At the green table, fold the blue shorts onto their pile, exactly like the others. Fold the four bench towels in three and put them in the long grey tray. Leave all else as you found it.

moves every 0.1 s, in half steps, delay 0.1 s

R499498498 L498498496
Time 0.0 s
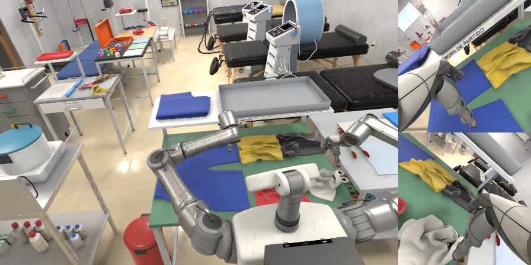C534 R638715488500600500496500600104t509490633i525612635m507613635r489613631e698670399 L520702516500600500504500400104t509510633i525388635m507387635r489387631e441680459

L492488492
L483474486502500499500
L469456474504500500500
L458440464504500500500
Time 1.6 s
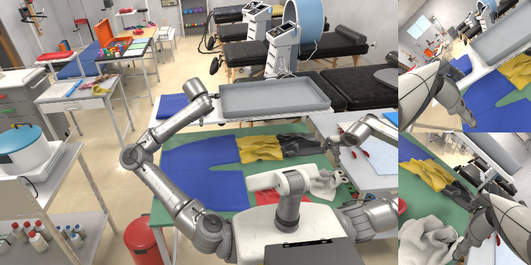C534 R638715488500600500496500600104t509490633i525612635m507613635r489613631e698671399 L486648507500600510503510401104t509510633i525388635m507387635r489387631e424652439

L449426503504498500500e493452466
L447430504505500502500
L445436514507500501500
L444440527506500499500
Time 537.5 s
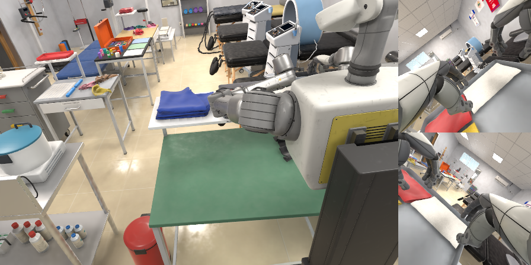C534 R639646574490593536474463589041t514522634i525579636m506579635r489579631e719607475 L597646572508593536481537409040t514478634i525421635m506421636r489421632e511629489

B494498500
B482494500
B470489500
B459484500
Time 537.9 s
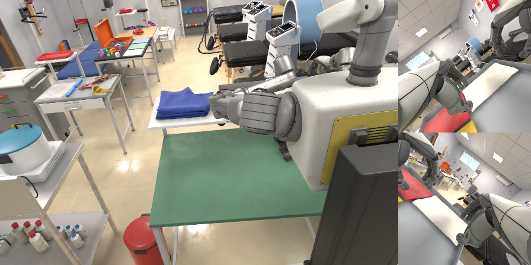C534 R641647568490593536474463589041t514522634i525579636m506579635r489579631e722607468 L599647567508593536481537409040t514478634i525421635m506421636r489421632e514629482

B450481499
R503496492 B443479499
B440478499
B440478500
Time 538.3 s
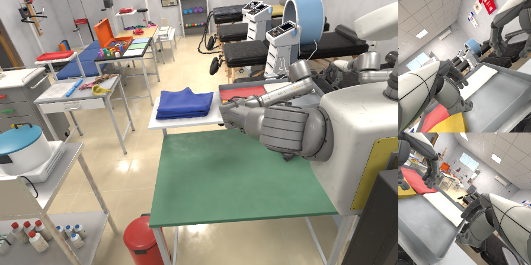C534 R653645544490593536474462589041t514522634i525579636m506579635r489579631e732607445 L611645542508593537481538409040t514478634i525421635m506421636r489421632e524629460

B442479500
B447481499
B455484499
B466487500
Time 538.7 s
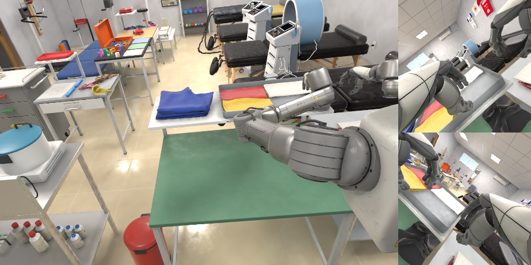C534 R662645522490593536474462589041t514522634i525579636m506579635r489579631e741607423 L620645520508593537480538409040t514478634i525421635m506421636r489421632e534629438

L495502502500500500500 B477491500
B489496500
hold
hold
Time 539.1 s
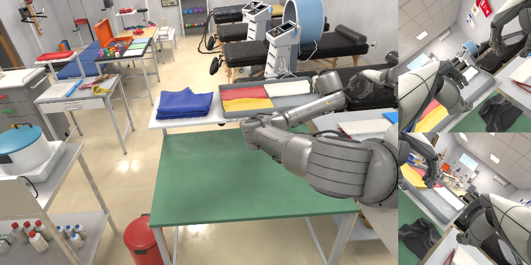C534 R665646516490593536474462589041t514522634i525579636m506579635r489579631e744608418 L622646515508593537480538409040t514478634i525421635m506421636r489421632e536629432

hold
hold
hold
hold
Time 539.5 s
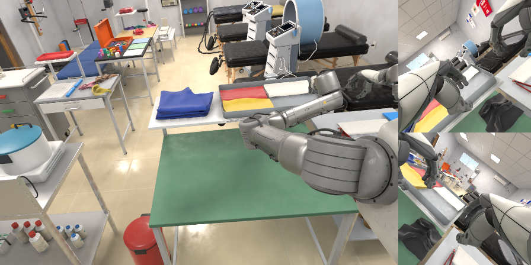C534 R665646516490593536474462589041t514522634i525579636m506579635r489579631e744607417 L622646515508593537480538409040t514478634i525421635m506421636r489421632e536629432

L497498499
hold
hold
hold
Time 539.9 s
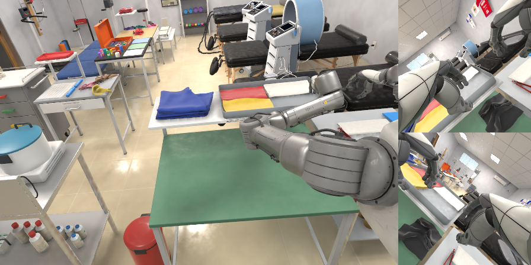C534 R665646517490593536474463589041t514522634i525579636m506579635r489579631e744607418 L622646515508593537480537409040t514478634i525421635m506421636r489421632e536629432

R491502491497502499500t499497500i500503499m500503500r500504500 L490502491t499503500i500496500m500496500r500496500
R483510486493502499500t499493500i500507499m500507500r500507500 L481510487500498500500t499507500i500493500m500493500r500493500
R471520484490504498500t498491500i500510500m500509500r500510500 L467520486t498510500i500490500m500490500r500490500
R464526483488506497500t498490500i500511500m500510500r500510500 L459526486500498500500t498511500i500490500m500490500r500490500
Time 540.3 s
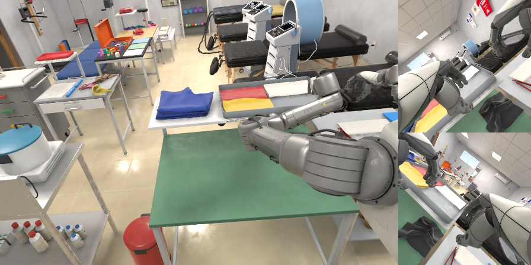C534 R662648515491594532476467591054t513516634i525586635m506586635r489586631e742608419 L619648513508593537481537409054t513484634i525414635m507414636r489413632e533631430

R459530481485506496500t499492500m500508500r500508500 L455530483500496500500i500492500m500493500r500492500
R460530479483506497500i500504500 L457530482m500496500
R462530478483506497500 L457530482500498500500
R462528478485506496500 L459528481500498500500e467514480
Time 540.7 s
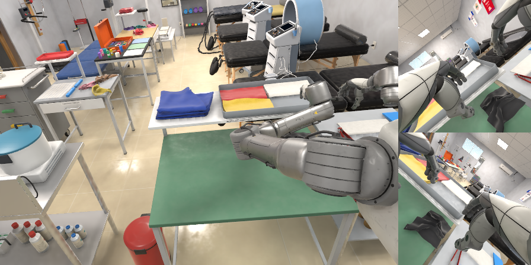C534 R654656511495598521479478595069t512509634i525594635m506594635r489594631e736610425 L610655511507593537483538409069t512491634i525406635m507407636r488406632e526637425

R462528480485508496500 L457528482500496500500e467512480
R462528480485506496500 L460526483500496500500
R469524483488504497500 L465524485
R479516487490504498500 L475516489
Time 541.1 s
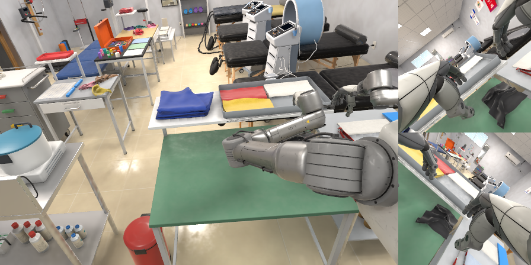C534 R647662507498599511483489598069t512508634i525594635m506594635r489594631e729613429 L602661507506593537485538409069t512491634i525406635m507407636r488406632e519640421

R490508491 L486506493
hold
L501498497
hold
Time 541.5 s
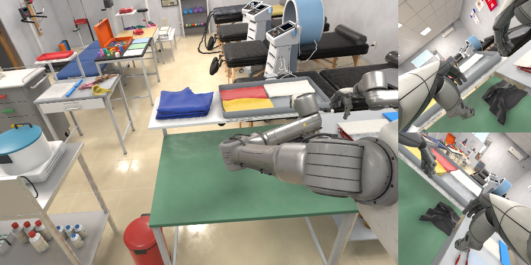C534 R645663506498600509484491598069t512508634i525594635m506594635r489594631e728613430 L600662507506593537485538409069t512491634i525406635m507407636r488406632e518640419

hold
hold
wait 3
R499502498 L500500496
R499508498e495502504 L498508496e503508503
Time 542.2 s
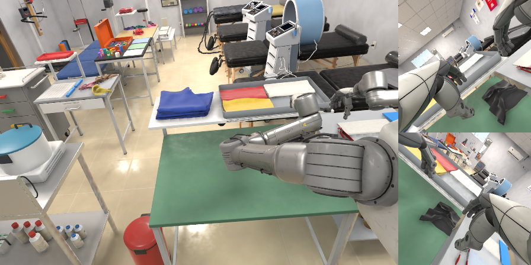C534 R645663506498600509484491598069t512508634i525594635m506594635r489594631e728613430 L600662507506593537485538409069t512491634i525406635m507407636r488406632e518640419

R499518498e495512504 L499518498e503518503
R499526498e495528504 L499528498e503528503
R499536498e495540502 L499536498e503538503
R498544496e495548502 L499544498e503546501
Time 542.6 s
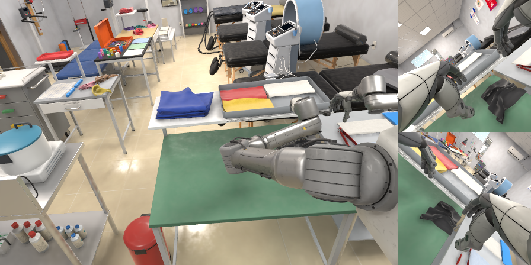C534 R645670506498600509484491598069t512508634i525594635m506594635r489594631e728618430 L600668507506593537485538409069t512491634i525406635m507407636r488406632e518646419

R498552496e495552502 L498552496e504550498
R499550498e495552502 L498550496e504548498
R501544497e495548502 L498544496e504544500
R500540496e495544502 L499540498e505542502
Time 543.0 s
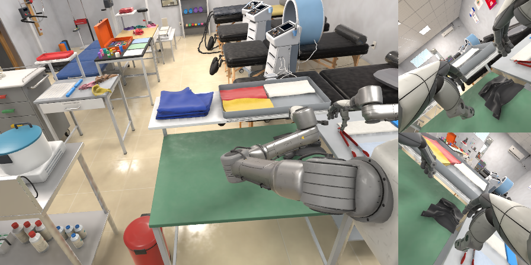C534 R646680506498600509484491598069t512508634i525594635m506594635r489594631e728628430 L600679507506593537485538409069t512491634i525406635m507407636r488406632e518656419

R498536496e495540504 L499538498e503540503
R499538498e495542504 L498540496e503542503
R499540498e495546502 L498540496e503542503
R499540498e495544502 L499540498e503540503
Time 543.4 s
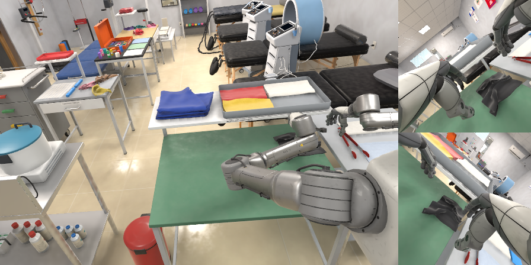C534 R646689506498600509484491598069t512508634i525594635m506594635r489594631e728637430 L600688507506593537485538409069t512491634i525406635m507407636r488406632e518665419

R499540498e495544502 L499540498e503540503
R499538498e495542502 L499538498e503540503
R498542496e495544502 L498540496e503542501
R498538496e495542502 L498538496e503540503
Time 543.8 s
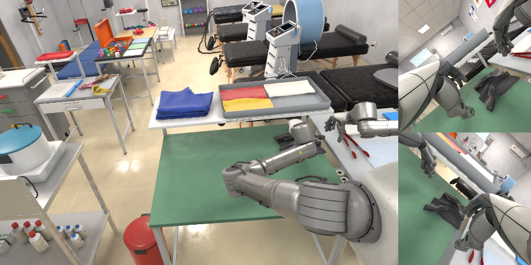C534 R645698506498600509484491598069t512508634i525594635m506594635r489594631e728646430 L600697507506593537485538409069t512491634i525406635m507407636r488406632e518674419

R499538498e495542502 L499540498e503542503
R499538498e495542504 L499540498e503542503
R501542497e495546502 L499542498e503544503
R501542497e496546502 L499542498e503544503
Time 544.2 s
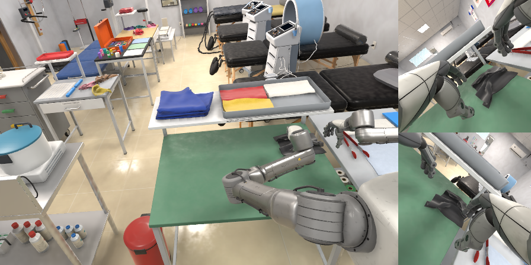C534 R645707506498600509484491598069t512508634i525594635m506594635r489594631e728655430 L600706507506593537485538409069t512491634i525406635m507407636r488406632e518683419

R499544498e495546502 L501542497e503544503
R499540498e495546502 L500540496e503542503
R498540496e495546502 L498540496e503542501
R498536496e495542502 L497536499e503540503
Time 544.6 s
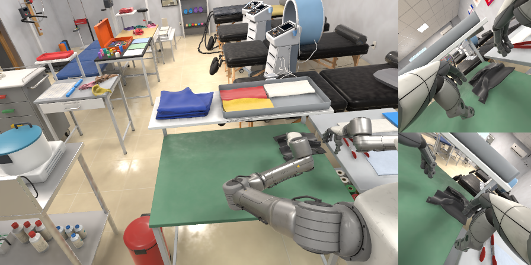C534 R646716506498600509484491598069t512508634i525594635m506594635r489594631e728665430 L600715507506593537485538409069t512491634i525406635m507407636r488406632e518693419

R499530498e495536504 L499530498e502536505
R499518498e495526504 L499518498e502526505
R499508498 L499508498e502514504
Le503502503
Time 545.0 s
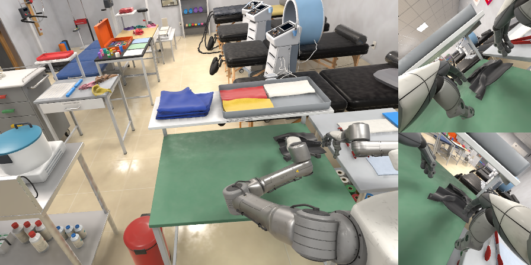C534 R645721506498600509484491598069t512508634i525594635m506594635r489594631e728670430 L600720507506593537485538409069t512491634i525406635m507407636r488406632e518698420

hold
hold
hold
R502506505499500498500 L500506504
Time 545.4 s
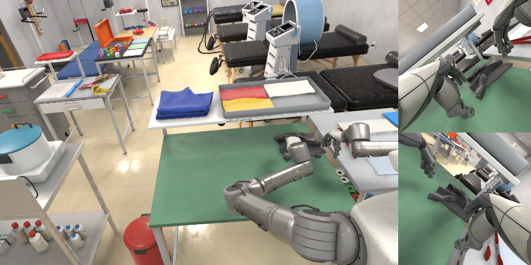C534 R645721506498600509484491598069t512508634i525594635m506594635r489594631e728670430 L600720507506593537485538409069t512491634i525406635m507407636r488406632e518698420

R506514517497500499500 L501514513
R509524529496502500500 L502524523500498500500
R512530536495502498500 L502532530
R511530539493500499500 L503532531
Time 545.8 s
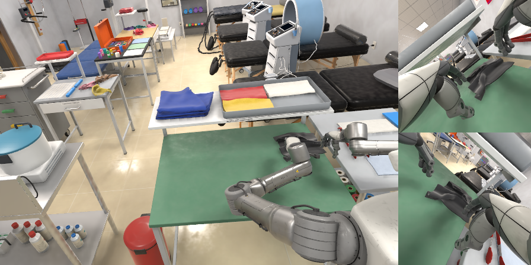C534 R647726512499600505485494599069t512508634i525594635m506594635r489594631e725671432 L601725512506593537486537408069t512491634i525406635m507407636r488406632e521700420

R511528539495500498500 L504530529
R509526535495502498500 L501528528
R510526533495502498500 L501528528
R508524532496500500500 L503526527
